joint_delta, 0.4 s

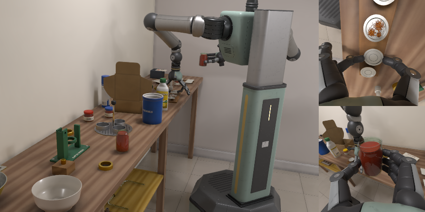R joints 28 58 -52 128 -19 4 144, 454 -6 225, 30 93 -20, 95 -31 0, 47, tips 0 -33 145, 23 31 146, 0 32 147, -23 31 146. L joints 96 40 -124 112 -60 -7 34, 448 215 26, 0 -1 -100, 57 82 -1, 39, tips 0 33 129, 23 -93 136, 0 -24 131, -23 -94 136. Torso joints 690. Base. Camera -1400 1315 590, 84 -45 -29, -46 -89 4

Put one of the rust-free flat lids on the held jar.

R500501500501500500500485t500532488i500482496m500482496r500482496 L507503503506493504504485t500498499i500499499m500504499r500500500 B500500500
